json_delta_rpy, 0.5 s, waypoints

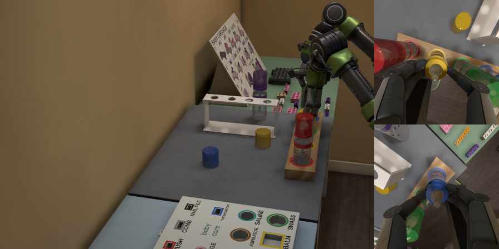R 387 -237 156, 0 2 -100, -72 -69 -1, 36, tips 0 -27 145, 12 26 146, -12 26 146. L 382 -42 155, 15 6 -99, 24 -97 -2, 37, tips 0 27 145, 12 -27 146, -12 -26 146. Base. Camera 285 1402 831, 28 -85 -45, -96 -29 -5

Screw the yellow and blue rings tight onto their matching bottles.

{"right": {"position": {"x": 1.1, "y": -0.6, "z": -9.8}, "rotation": {"roll": 0.1, "pitch": -0.1, "yaw": 2.1}, "grip": 0.17, "thumb": {"thumb_x": 0.0, "thumb_y": 11.0, "thumb_z": -3.2}, "index": {"index_x": 0.0, "index_y": -8.5, "index_z": -1.9}, "middle": {"middle_x": 0.0, "middle_y": -8.7, "middle_z": -2.0}}, "left": {"position": {"x": 0.3, "y": -1.0, "z": -10.3}, "rotation": {"roll": -0.3, "pitch": -0.5, "yaw": 2.2}, "grip": 0.17, "thumb": {"thumb_x": 0.0, "thumb_y": -10.2, "thumb_z": -2.9}, "index": {"index_x": 0.0, "index_y": 7.0, "index_z": -2.1}, "middle": {"middle_x": 0.0, "middle_y": 9.4, "middle_z": -1.6}}, "base": {"forward": 0.0, "left": 0.1, "turn_left": 0.0}}
